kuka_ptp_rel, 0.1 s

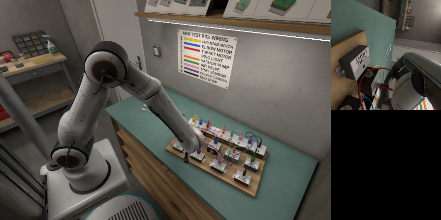R joints 25 28 122 53 81 120, 590 21 83, 77 35 -54, -40 91 1, 1, tips 26 50 155, 26 81 157, 9 64 88, -14 62 79, -32 59 72. Torso joints 579. Base. Camera 162 -526 731, 39 70 -60, 85 -53 -7

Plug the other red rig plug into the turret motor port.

PTP_REL {A1 0.00, A2 0.14, A3 -0.01, A4 0.06, A5 -0.04, A6 -0.12}
GRIP(0.0)
